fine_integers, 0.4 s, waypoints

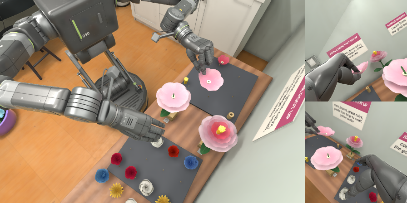R 624 -101 224, -14 31 -94, 91 41 0, 96, tips 15 -12 123, 21 106 124, 4 106 125, -13 107 122, -28 104 102. L 621 172 246, 66 -10 -75, -75 -2 -66, 0, tips 15 -37 125, 17 -50 125, 7 -44 68, -10 -41 60, -22 -41 55. Base. Camera 806 -193 747, -38 26 -89, 64 77 -5
62408,-10090,22429,-15345,-23819,-2704,9600,1494,-1205,12306,2111,10567,12423,395,10634,12532,-1254,10670,12162,-2815,10436,10223,62116,17164,24571,-18170,18483,-7864,0,1454,-3717,12450,1683,-5022,12525,663,-4390,6819,-1022,-4129,6026,-2181,-4065,5468,0,0,0

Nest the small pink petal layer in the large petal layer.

62416,-10132,22382,-15350,-23819,-2693,9600,1492,-1200,12307,2112,10562,12425,393,10631,12533,-1256,10666,12164,-2816,10434,10224,57596,7760,24220,-17533,17433,-9391,30,1555,-4302,12279,1728,-4715,12427,661,-4390,6853,-1041,-4105,6038,-2141,-4064,5461,-7,25,1
